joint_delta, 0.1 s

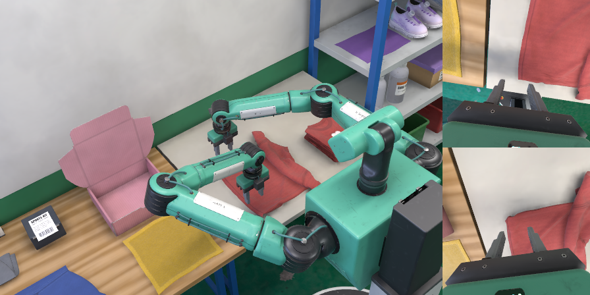R joints 95 -1 -99 56 -84 83 -124, 709 74 903, 7 0 -100, 1 -100 0, 50. L joints 110 36 -113 124 97 -72 84, 451 122 895, 0 0 -100, 0 -100 0, 50. Torso joints 548. Base. Camera -503 780 2243, 63 -36 -69, -57 -82 -9

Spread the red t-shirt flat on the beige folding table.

R483451497429494492479500 L487482498496487509517500 B500500500
